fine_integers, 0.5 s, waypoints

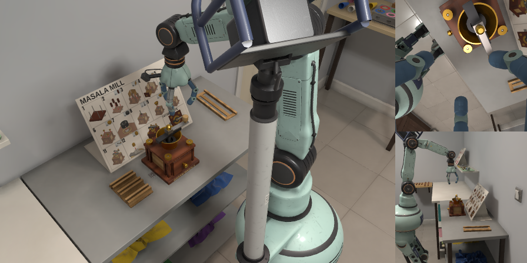R 374 75 321, 0 -1 -100, 51 -86 1, 70, tips 0 -43 146, 37 22 147, -37 21 146. Base. Camera -315 669 1049, 51 -52 -68, -70 -72 2
37423,7467,32066,30245,8260,-29,6964,0,-4269,14649,3723,2151,14655,-3709,2128,14639,0,0,0

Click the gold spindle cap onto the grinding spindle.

done
